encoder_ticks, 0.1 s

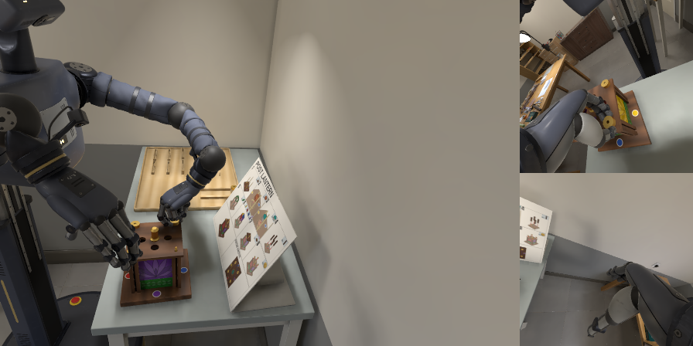R joints 94 95 -63 126 82 -90 45, 400 -420 417, 0 0 -100, 97 -26 0, 96, tips 15 -12 123, 21 106 124, 4 106 125, -13 107 122, -28 104 102. L joints 73 12 -83 79 110 -87 -85, 428 -43 172, 0 0 -100, 87 49 0, 17, tips 16 -31 124, 23 -63 125, 5 -63 124, -10 -43 56, -22 -41 51. Torso joints 765. Base. Camera 614 -836 817, 5 87 -50, 99 1 11
3122,3128,1336,3487,2981,1027,2556,96,15,-12,123,21,106,124,4,106,125,-13,107,122,-28,104,102,2877,2181,1106,2949,3296,1063,1076,17,16,-31,124,23,-63,125,5,-63,124,-10,-43,56,-22,-41,51,765,0,0,2048

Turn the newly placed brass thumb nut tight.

3122,3128,1336,3486,2981,1026,2556,96,15,-12,123,21,106,124,4,106,125,-13,107,122,-28,104,102,2884,2161,1100,2926,3303,1030,1024,16,17,-30,124,23,-63,125,5,-64,125,-10,-42,56,-21,-41,52,765,0,0,2048
